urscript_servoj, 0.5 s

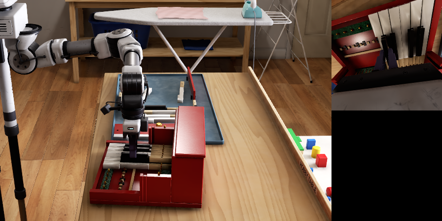R joints 4 101 94 86 79 86 -84, 631 -420 75, 1 -1 -100, 10 100 -1, 10. Torso joints 602. Base. Camera 654 -1842 843, 5 91 -40, 100 -5 1
servoj([0.0684, 1.7679, 1.6390, 1.5008, 1.3750, 1.5095, -1.4592])
rq_move(232)
set_torso([0.602])
set_base([0.000, 0.000, 0.0000])

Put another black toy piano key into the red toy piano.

servoj([0.0694, 1.7515, 1.6554, 1.5055, 1.3910, 1.4916, -1.4629])
rq_move(240)
